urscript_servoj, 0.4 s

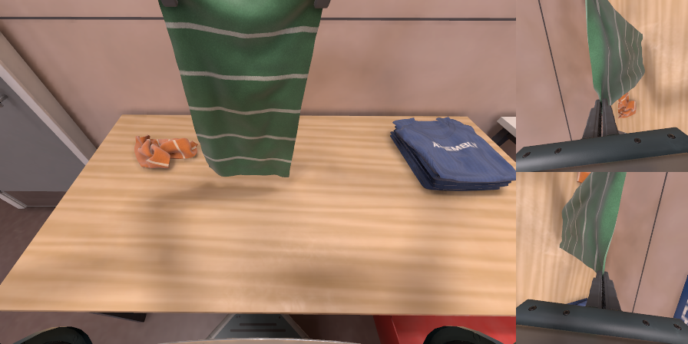R joints 125 30 -80 107 93 -100 -13, 589 -110 1353, 57 0 -82, 82 0 57, 3. L joints 127 35 -82 108 94 -98 -17, 591 151 1355, 58 0 -82, -82 0 -58, 4. Torso joints 714. Base. Head 0 50. Camera 132 0 1434, 64 0 -77, 0 -100 0
servoj([2.1898, 0.5240, -1.3957, 1.8653, 1.6258, -1.7417, -0.2253]) # right
rq_move(250) # right
servoj([2.2127, 0.6187, -1.4245, 1.8907, 1.6400, -1.7116, -0.2950]) # left
rq_move(247) # left
set_torso([0.714])
set_base([0.000, 0.000, 0.0000])
set_head([-0.0012, 0.8737])

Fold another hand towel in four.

servoj([2.1899, 0.5243, -1.3955, 1.8655, 1.6259, -1.7417, -0.2225]) # right
rq_move(252) # right
servoj([2.2128, 0.6187, -1.4242, 1.8909, 1.6402, -1.7118, -0.2979]) # left
rq_move(255) # left
set_base([0.000, 0.000, 0.0002])
